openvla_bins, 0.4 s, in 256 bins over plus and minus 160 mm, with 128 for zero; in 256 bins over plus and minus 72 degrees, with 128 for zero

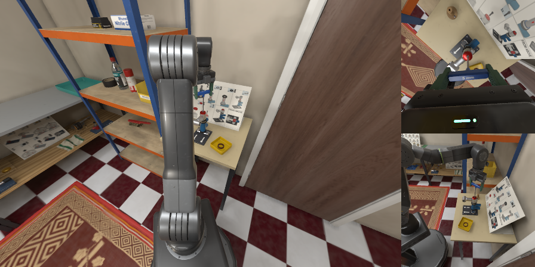R 16 -213 737, 0 74 67, 89 -30 34, 79. Base. Camera 624, 0 -74 -67

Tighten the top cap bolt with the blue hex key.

128 128 128 128 61 68 161 128 128 128
